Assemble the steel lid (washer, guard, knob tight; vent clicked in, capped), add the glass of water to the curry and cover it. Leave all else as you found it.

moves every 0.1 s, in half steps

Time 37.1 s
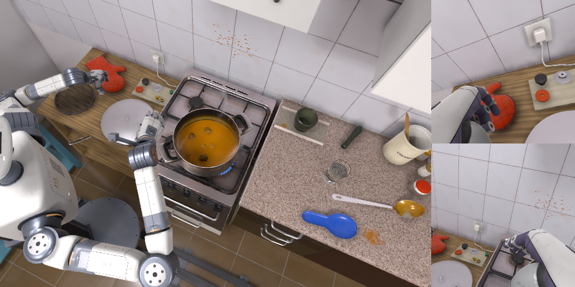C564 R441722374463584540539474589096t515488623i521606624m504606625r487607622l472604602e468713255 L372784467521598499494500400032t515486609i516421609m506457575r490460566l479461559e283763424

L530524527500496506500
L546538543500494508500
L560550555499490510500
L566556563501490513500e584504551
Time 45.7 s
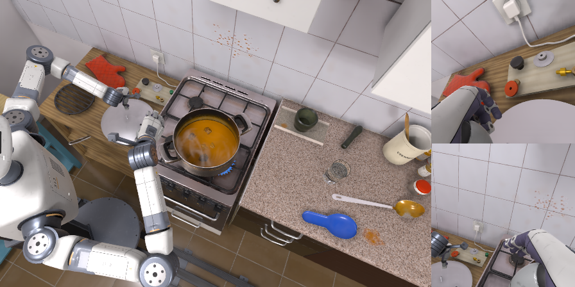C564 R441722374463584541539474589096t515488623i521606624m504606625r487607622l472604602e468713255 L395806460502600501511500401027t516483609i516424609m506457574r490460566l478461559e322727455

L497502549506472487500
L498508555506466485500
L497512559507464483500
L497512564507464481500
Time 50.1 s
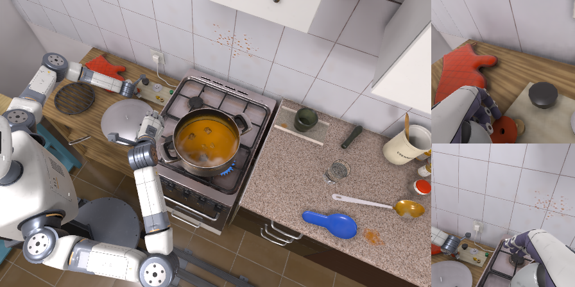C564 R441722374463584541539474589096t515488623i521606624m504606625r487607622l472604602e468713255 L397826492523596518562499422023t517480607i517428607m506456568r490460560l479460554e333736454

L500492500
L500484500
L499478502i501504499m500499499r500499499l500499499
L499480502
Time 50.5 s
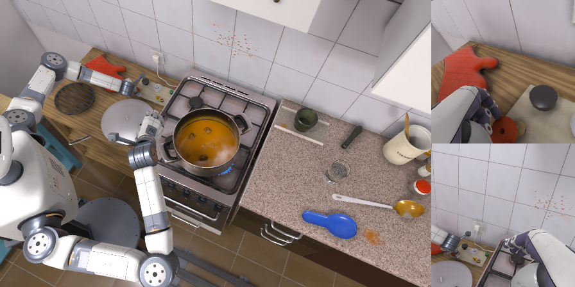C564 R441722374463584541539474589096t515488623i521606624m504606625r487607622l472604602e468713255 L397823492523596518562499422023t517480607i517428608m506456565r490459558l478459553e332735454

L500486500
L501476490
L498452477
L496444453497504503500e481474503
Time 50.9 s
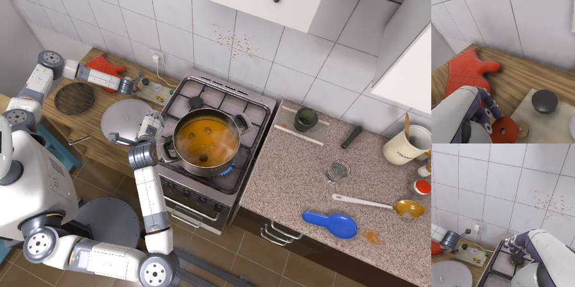C564 R441722374463584540539474589096t515488623i521606624m504606625r487607622l472604602e468713255 L397818490523596517562499422023t517480606i517428608m506455565r490458558l478459552e329733455

L495454426493512512500e487478503
L494472407489516518500e499486502
L494484399489516518500
L493488397489516518500
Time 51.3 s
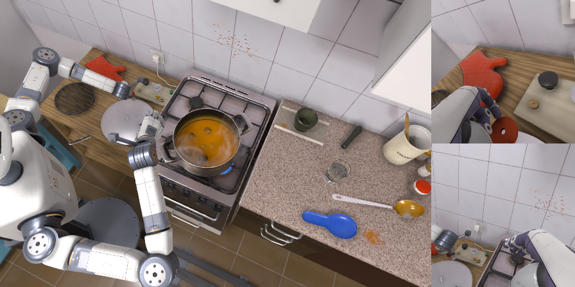C564 R441722374463584541539474589096t515488623i521606624m504606625r487607622l472604602e468713255 L396810473515598510555500416023t517480606i517428608m506455565r490458558l478459552e328730455

L495490397489514518500
L495492397489514518500
L495494401489516518500
L494502422492512514500
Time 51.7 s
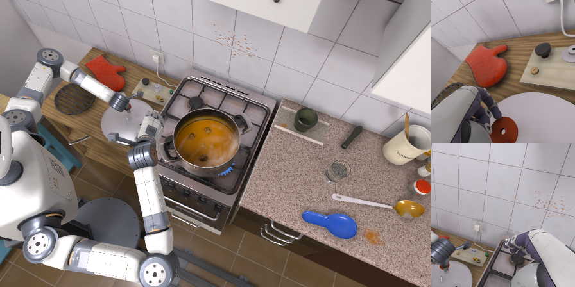C564 R441722374463584541538474589096t515488623i521606624m504606625r487607622l472604602e468713255 L394809454505600503547500412023t517480606i517428608m506455565r490458558l478459552e332731455

L495512449e527504499
L498516475e519504499
L501508490
hold
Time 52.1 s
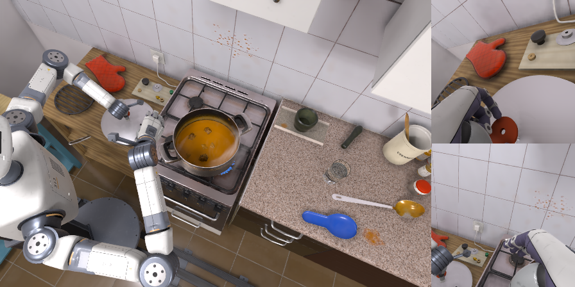C564 R441722374463584540538474589096t515488623i521606624m504606625r487607622l472604602e468713255 L393811444500600501544500410023t517480606i517428608m506455565r490458558l478459552e336732455

L500500500
hold
L499502502
L498508501506502491500
L496516501513502481500
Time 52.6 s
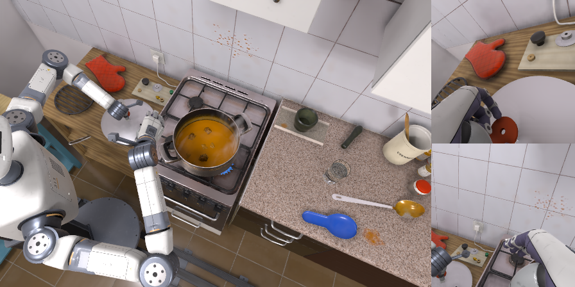C564 R441722374463584541539474589096t515488623i521606624m504606625r487607622l472604602e468713255 L393812445504600503543501410023t517480606i517428608m506455565r490458558l478459552e335733455

L494522498514500479500
L496522499511500482500
L498524499507500489500
L500526500
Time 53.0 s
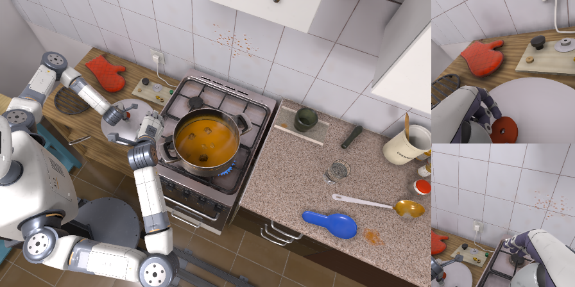C564 R441722374463584541538474589096t515488623i521606624m504606625r487607622l472604602e468713255 L393816445514599510543503410023t517480606i517428608m506455565r490458558l478459552e333735454

L500526500
L500524500
L500524500
L500522500
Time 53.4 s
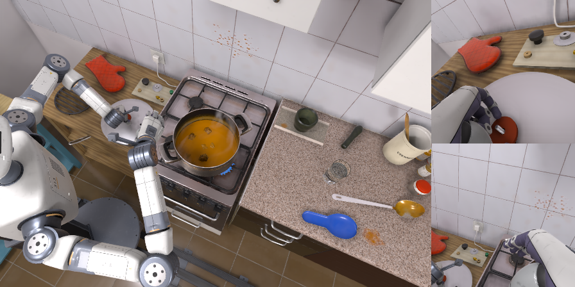C564 R441722374463584541539474589096t515488623i521606624m504606625r487607622l472604602e468713255 L393822445514598510543503410023t517480606i517428608m506455565r490458558l478459552e334738454

L500514500
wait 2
Lt500499500i500502500
L500500500t499500500i500501500
L500498500t500502500i500498500
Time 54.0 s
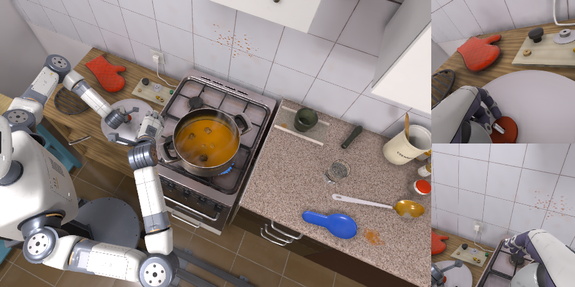C564 R441722374463584541538474589096t515488623i521606624m504606625r487607622l472604602e468713255 L393822445514598510543503410023t517480607i517427608m506455565r490458558l478459552e335738454

Lt498504501i500495500
L500498500t499506502i499493501m500501502r500500502l500500501
L500494500m500501505r500501505l501502503
L500478500i499498501m500501507r500500504l500501503
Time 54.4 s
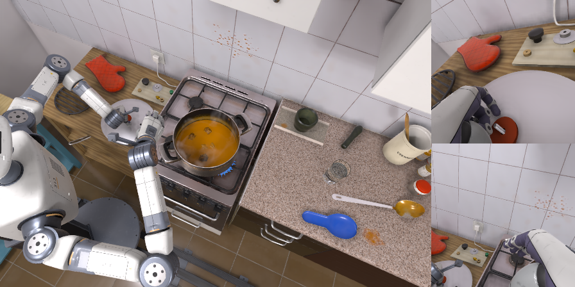C564 R441722374463584541539474589096t515488623i521606624m504606625r487607622l472604602e468713255 L393822445514598510543503410031t515485608i516421609m506456567r490459560l478459554e334738454

L499462502m500500506r500500503l501502503
L499450502m500500504r500500502l501502503e490472506
L500450500r500500502l501501503e493474504
L500468500m500500501r500500502
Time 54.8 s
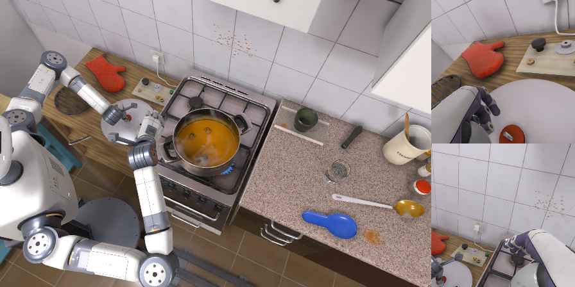C564 R441722374463584541538474589096t515488623i521606624m504606625r487607622l472604602e468713255 L393813445515598510543503410032t515486608i516421609m506457573r490459564l479462558e332734455

L500488500m500500501
Lr500501501l500500501
hold
Lr500501501
Lt501500501i500499502
Lt502504507i499493509
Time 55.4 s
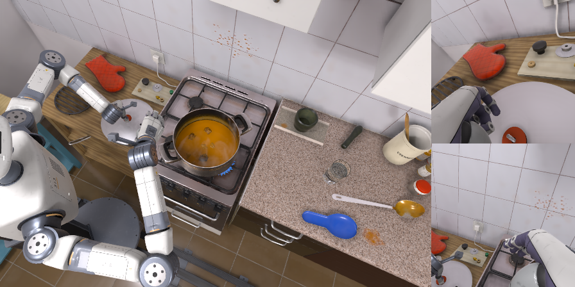C564 R441722374463584541539474589096t515488623i521606624m504606625r487607622l472604602e468713255 L393811445514598510543503410033t516486609i516420611m506457574r490460566l479461559e332733455

Lt501512513i498484514
Lt500521513i499480512
Lt498521507i501485505
Lt501514502i502492500
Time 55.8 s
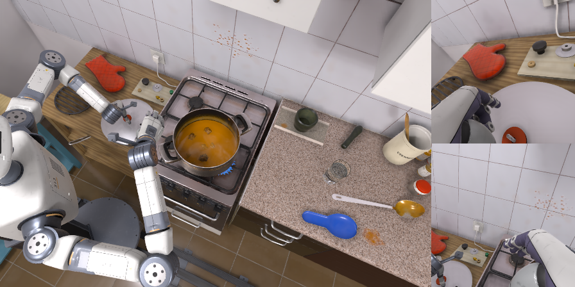C564 R441722374463584541538474589096t515488623i521606624m504606625r487607622l472604602e468713255 L393811445514598510543503410068t516509624i515397624m506457574r490460566l479461559e332733455

Lt499505499i501497499
hold
hold
hold
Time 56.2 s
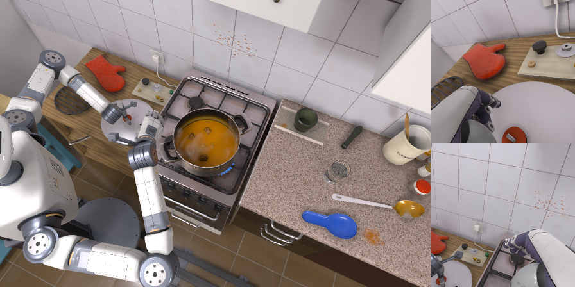C564 R441722374463584541538474589096t515488623i521606624m504606625r487607622l472604602e468713255 L393811445514598510543503410070t515512623i515397624m506457574r490460566l479461559e332733455

Lt500501500
hold
L501494502t500486502i500508501
L508482510t500483502i500512501
L512472518501502502500i500510500
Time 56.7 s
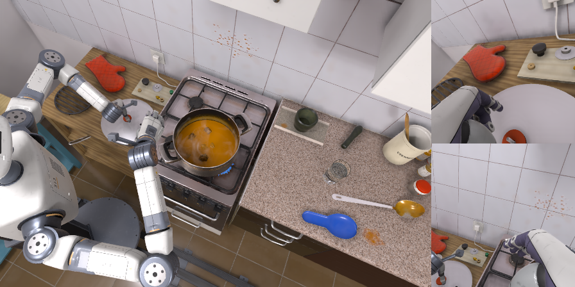C564 R441722374463584541538474589096t515488623i521606624m504606625r487607622l472604602e468713255 L394809446514598510543503410051t515498625i515408627m506457574r490460566l479461559e332733455

L517478523505512505500t500491499i500505498
L516490525506522510500t500491499i500508499
L515498523509530513500t500488500i500512500
L513498520511534513500t500488500i500513500
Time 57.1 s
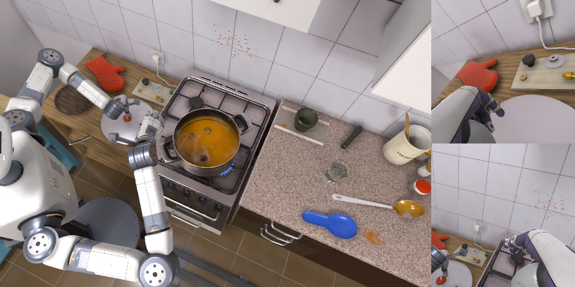C564 R441722374463584541539474589096t515488623i521606624m504606625r487607622l472604602e468713255 L397807451509599513527510404033t515486624i515419625m506457574r490460566l479461559e332731455

L514500518511538513500t500499500i500502500
L515500521511536513500t500495499i500505499m500500498r500500498l500499499
L517500521511536513500t500498500i500504500m500499500r499500500l500499500
L517500523511536513500m500500501l500500501
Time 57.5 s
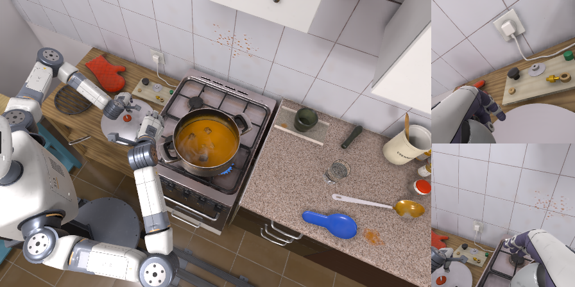C564 R441722374463584541539474589096t515488623i521606624m504606625r487607622l472604602e468713255 L400807455504598519501519402025t515481624i515425625m506456573r490460565l479461559e331730455

L516502525511536513500t500499500m500500501r500500501l500500501e498486501
L518502526511536513500e498486501
L520500526511538513500t500497500i500503500
L519502528511538513500t500500501i499500500
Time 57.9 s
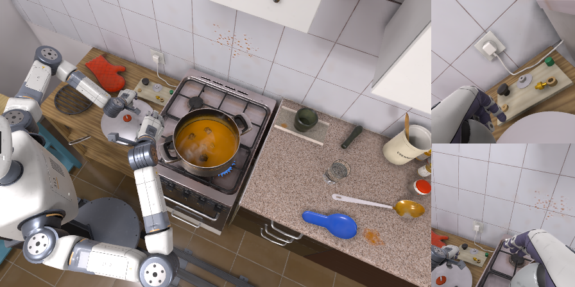C564 R441722374463584541539474589096t515488623i521606624m504606625r487607622l472604602e468713255 L403807461500597526473525407023t515479624i515427625m506457574r490460566l478461560e330728455

L519502528511536513500
L519502528511536513500t500501500i500499500
L519502528511536513500
L517502527511536513500
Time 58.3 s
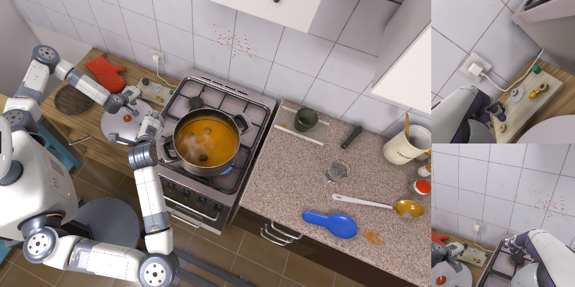C564 R441722374463584541539474589096t515488623i521606624m504606625r487607622l472604602e468713255 L407808467498594534448528419024t515480624i515426625m506457574r490460566l478461560e328727455

L517502527511536513500
L517502527511536513500
L519502528511536513500
L519502528511536513500
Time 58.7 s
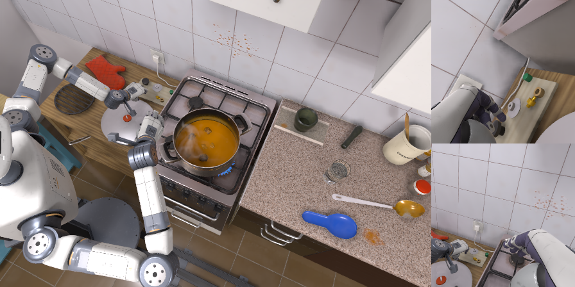C564 R441722374463584541539474589096t515488623i521606624m504606625r487607622l472604602e468713255 L411808473498591542426527438024t515480624i515426625m506457574r490460566l478461560e325726455

L517502529510536515500e496486501
L517502527511536513500
L519500528511536513500
L517502527509536513500
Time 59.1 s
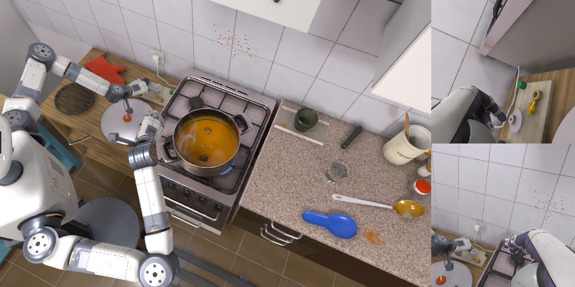C564 R441722374463584541539474589096t515488623i521606624m504606625r487607622l472604602e468713255 L415808479501587549411522461024t515480624i515426625m506457574r490460566l478461560e325724455

L516502527509536513500
L516504527511536513500
L514502525511536513500
L515502523510536515500
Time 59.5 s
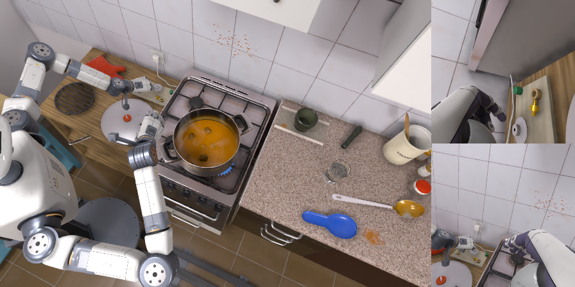C564 R441722374463584541539474589096t515488623i521606624m504606625r487607622l472604602e468713255 L418809484505584554402515487024t515480624i515426625m506457574r490460566l478461560e325723455

L513502522510538515500
L513502520511538513500e504496501
L511504520511536513500e506500500
L513504522509534513500e514496502
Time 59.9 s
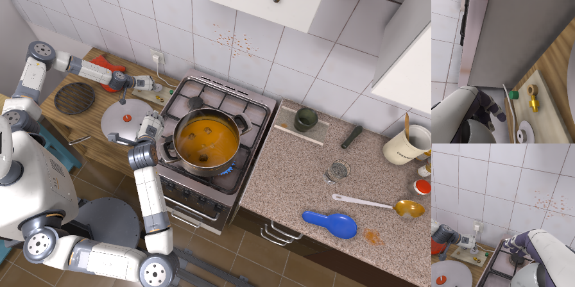C564 R441721374463584541538474589096t515488623i521606624m504606625r487607622l472604602e468713255 L421809489512580559401505513024t515480624i515426625m506457574r490460566l478461560e326722455

L516506527508528510500
L518512534506520508500
L518516534
L513520530
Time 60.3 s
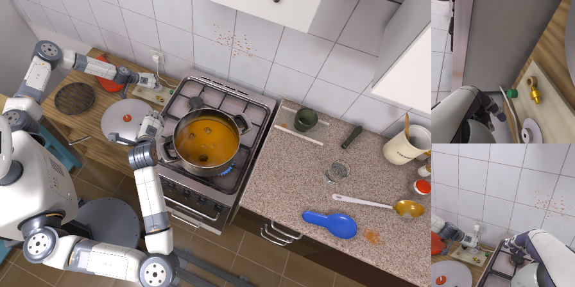C564 R441722374463584541539474589096t515488623i521606624m504606625r487607622l472604602e468713255 L425812495515579560403500525024t515480624i515426625m506457574r490460566l478461560e332721456

L504516516
hold
L500500500
hold
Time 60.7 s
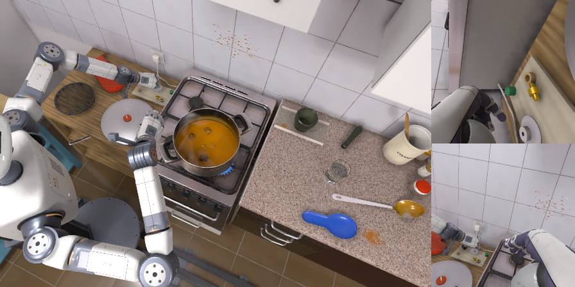C564 R441722374463584541538474589096t515488623i521606624m504606625r487607622l472604602e468713255 L425813497515579560403500525024t515480624i515426625m506457574r490460566l478461560e334723456

hold
L501512504
L504528509
L505536514
L504534516
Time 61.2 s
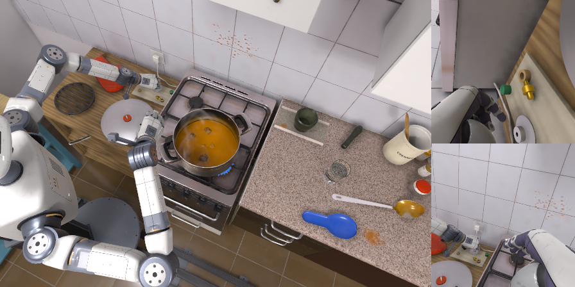C564 R441722374463584541538474589096t515488623i521606624m504606625r487607622l472604602e468713255 L426817498515579560403500525024t515480624i515426625m506457574r490460566l478461560e336727455

L504528516
L504524516
L503516511
hold
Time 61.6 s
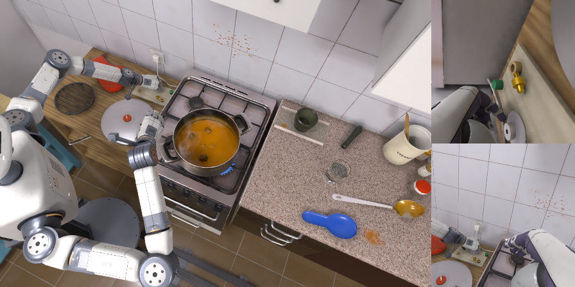C564 R441722374463584541539474589096t515488623i521606624m504606625r487607622l472604602e468713255 L426823501515579560403500525024t515480624i515426625m506457574r490460566l478461560e338732455

hold
Lt500497500i500502500
Lt500495500i500505500
Lt500495500
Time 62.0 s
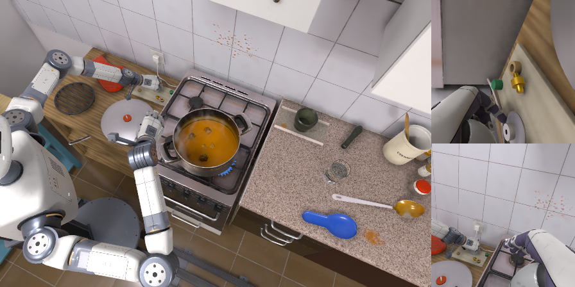C564 R441722374463584541538474589096t515488623i521606624m504606625r487607622l472604602e468713255 L427823501515579560403500525019t515477624i515429625m506457574r490460566l478461560e338732455

Lt500495500i500505500
Lt500496500i500505500
Lt500496500i500505500
Lt500496500i500505500
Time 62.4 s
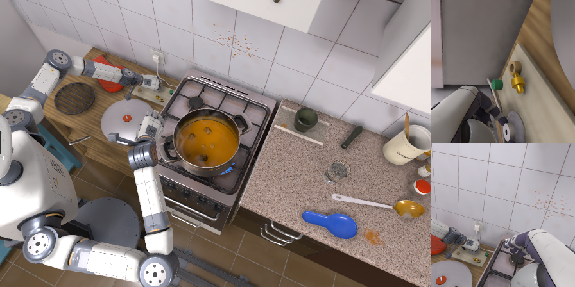C564 R441722374463584541539474589096t515488623i521606624m504606625r487607622l472604602e468713255 L427823501515579560403500525011t515472624i516435626m506457574r490460566l478461560e338732455

Lt500496500i500505500
Lt499500500i500506500
Lt500497499i500504499
Lt501492497i501508497m500500498r500500498l500500498
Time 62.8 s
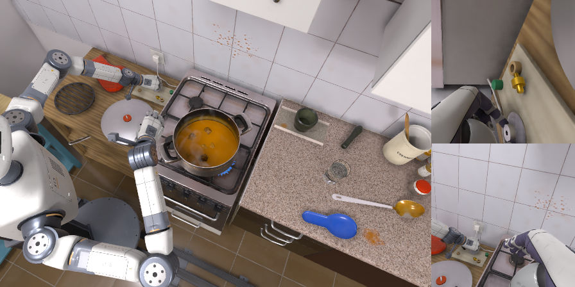C564 R441722374463584541539474589096t515488623i521606624m504606625r487607622l472604602e468713255 L427823501515579560403500525010t515472625i515438626m506457574r490460566l478461560e338732455

Lt501486496i502511496m500500497r500500497l501500497
Lt501486496i502512496m500500497r500500497
Lm500500497r500500497l501499497
Lt501486496i502512496m500500497r500500497
Li502513496m500500497r500500497l500500498
Lm500500497r500500497l500500498
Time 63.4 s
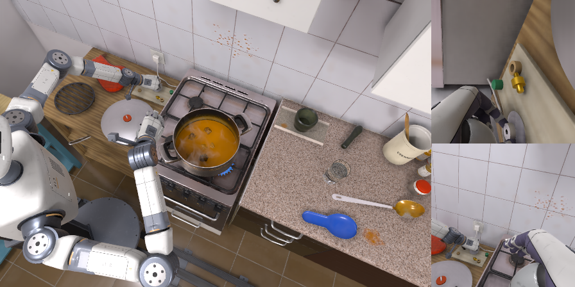C564 R441722374463584541538474589096t515488623i521606624m504606625r487607622l472604602e468713255 L426823501515579560403500525008t515470624i515438625m506456568r490460560l479460555e338732455

Lm500500497l500500498
L502494501m500500497r500499497l500499498
L502474501m500500497l500499498
L497452495
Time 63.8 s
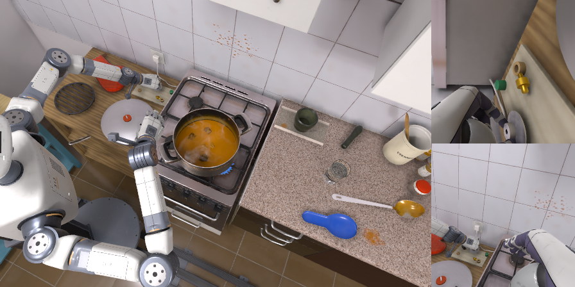C564 R441722374463584540539474589096t515488623i521606624m504606625r487607622l472604602e468713255 L427819501515579560403500525008t515470624i515438625m506456565r490459557l478459552e338730455

L487436480m500499498r499499499l500499499
L473436455
L457452430
L447474411r500498499e411490493
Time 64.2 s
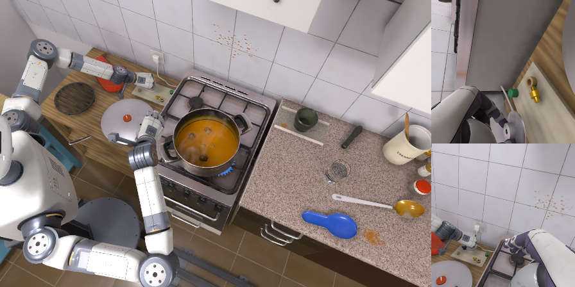C564 R441722374463584541538474589096t515488623i521606624m504606625r487607622l472604602e468713255 L420808491515579560403500525008t515470624i515438625m506455563r490458556l478458551e329720456

L443488402e404516487
L444490400
L442492400
L442490400
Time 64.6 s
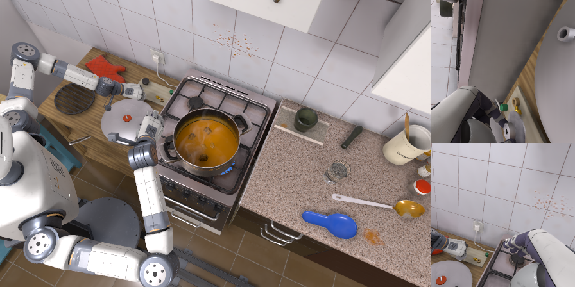C564 R441722374463584540538474589096t515488623i521606624m504606625r487607622l472604602e468713255 L408806470515579560403500524008t515470624i515438625m506455563r490457556l478458551e311722453

L442492400
L445494403
L445496404
L451500414
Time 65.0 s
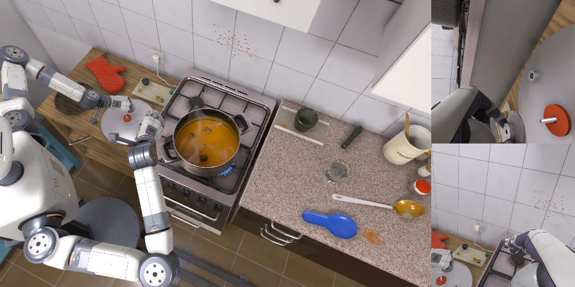C564 R441722374463584541538474589096t515488623i521606624m504606625r487607622l472604602e468713255 L398805453515579560403500525008t515470624i515438625m506455563r490457556l478458551e300723449

L465510439
L481516464
L493514486
hold
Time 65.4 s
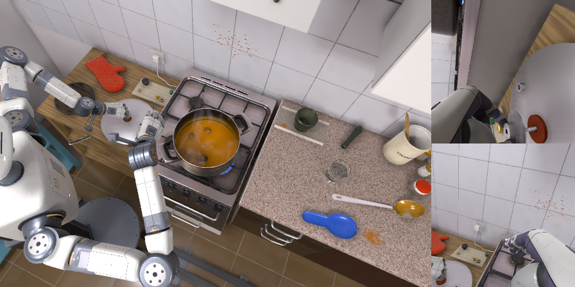C564 R441722374463584540539474589096t515488623i521606624m504606625r487607622l472604602e468713255 L393807444515579560403500525008t515470624i515438625m506455563r490457556l478458551e298723448

hold
hold
L498510501502500501500
L497520503504500499500
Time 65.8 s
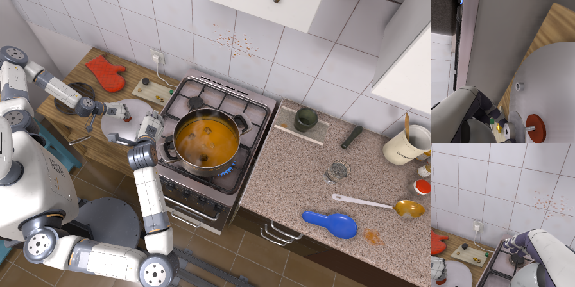C564 R441722374463584541538474589096t515488623i521606624m504606625r487607622l472604602e468713255 L393808444515578560403500525008t515470624i515438625m506455563r490457556l478458551e299723449

L498526501504500499500
L500522500
L500522500
L500520500
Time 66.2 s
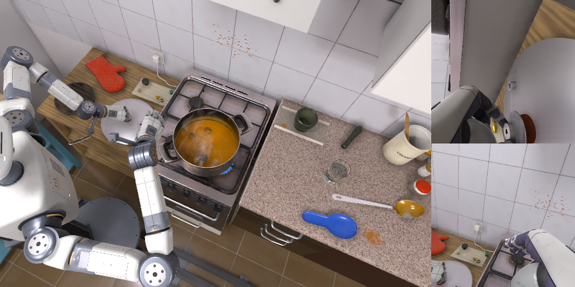C564 R441722374463584541539474589096t515488623i521606624m504606625r487607622l472604602e468713255 L393813444515577562403500525008t515470624i515438625m506455563r490457556l478458551e302725450

L500520500
L500520500
hold
L500504500
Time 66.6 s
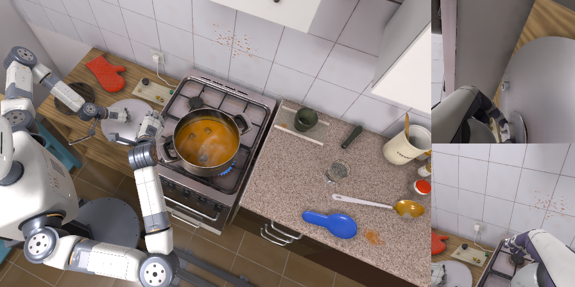C564 R441722374463584541538474589096t515488623i521606624m504606625r487607622l472604602e468713255 L393816444515577562403500525008t515470624i515438625m506455563r490457556l478458551e305726451

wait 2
Lt500493498i501507498
Lt500499500i500501500
Lt500502500i500498500
L500500500t500504500i500496500
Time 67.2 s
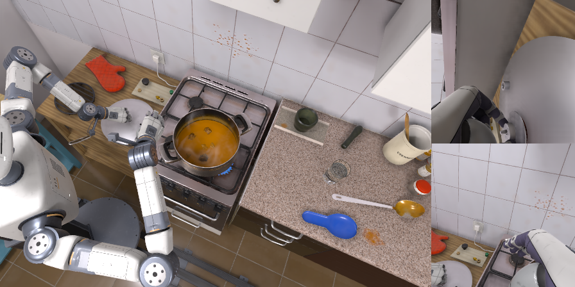C564 R441722374463584541539474589096t515488623i521606624m504606625r487607622l472604602e468713255 L393816444515577562403500525010t515471624i515437626m506455563r490457556l478458551e305726451

Lt500508500i500491500m500500502r500501502l500501501
Li500492500m500499504r500503503l500500503
Lt500504500i500495500m500500506r500501505l500501503
Lt500501500m500500506r500501503l501502506
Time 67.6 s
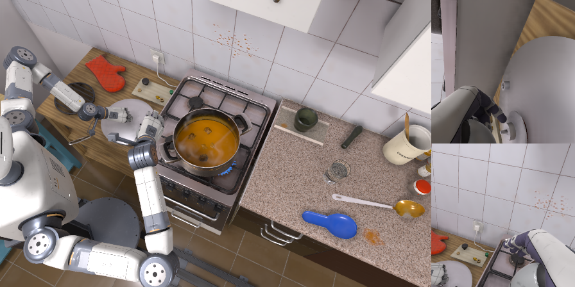C564 R441722374463584541539474589096t515488623i521606624m504606625r487607622l472604602e468713255 L393816444515577562403500525022t515478624i515428626m506455567r490459559l478459554e305726451

Lm500501505r500500502
Lm500500502r500500502l500500503
L500492500m500500502r500500502l500500502
L500478500m500500502r500500502
